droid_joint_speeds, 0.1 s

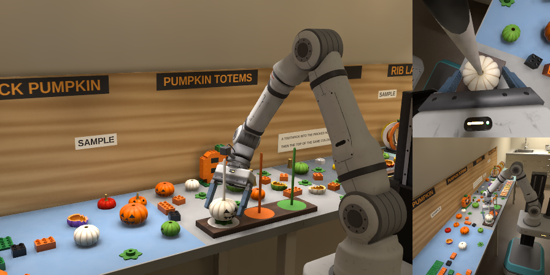R joints 88 23 119 38 60 -140, 193 -391 859, 53 25 -81, 44 -90 1, 96. Torso joints 385. Base. Camera 867 585 1334, -52 -83 -22, -85 53 1

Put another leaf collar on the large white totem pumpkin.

[0.09, -0.23, -0.04, -0.13, 0.10, 0.17, 0.13, 0.001, 0.000, 0.000, 0.00]
